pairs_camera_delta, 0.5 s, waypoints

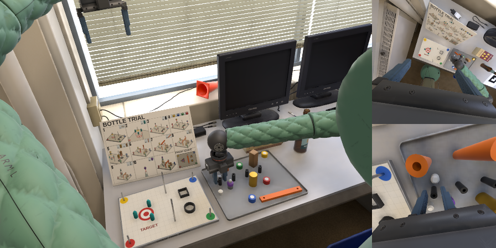R 148 240 1117, 10 84 54, 94 -26 23, 33. L -235 -271 783, 9 84 54, 88 -32 34, 110. Base. Camera 1585, -10 -84 -54

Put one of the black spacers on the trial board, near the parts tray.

R: position x=-1 y=+4 z=+2 rotation rx=+0.2 ry=-0.3 rz=+0.4 grip=-26 | L: position x=+0 y=+0 z=-1 | base forward=+0 left=+0 turn_left=+0.0
